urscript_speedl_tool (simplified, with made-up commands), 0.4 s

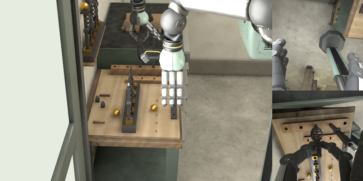R 13 955 2042, 6 100 -1, 100 -6 -6, 5, tips 0 -11 145, 23 92 138, 0 12 147, -23 94 136. L 106 756 1239, 0 100 0, 3 0 100, 126, tips 0 76 145, 23 -74 147, 0 -74 147, -23 -74 147. Base. Camera 2025, 0 52 85, 100 1 0

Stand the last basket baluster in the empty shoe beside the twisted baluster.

right: speedl(in_tool([-0.021, 0.008, -0.134, 0.00, 0.00, 0.00]), a=5)
right: rq_move(255)
right: set_thumb([0.000, 0.000, 0.000])
right: set_index([0.000, -0.010, 0.006])
right: set_middle([0.000, 0.000, 0.000])
right: set_ring([0.000, -0.015, 0.010])
left: speedl(in_tool([0.000, 0.000, 0.000, 0.00, 0.00, 0.00]), a=5)
left: rq_move(0)
left: set_thumb([0.000, 0.000, 0.000])
left: set_index([0.000, 0.000, 0.000])
left: set_middle([0.000, 0.000, 0.000])
left: set_ring([0.000, 0.000, 0.000])
set_base([0.000, 0.000, 0.000])
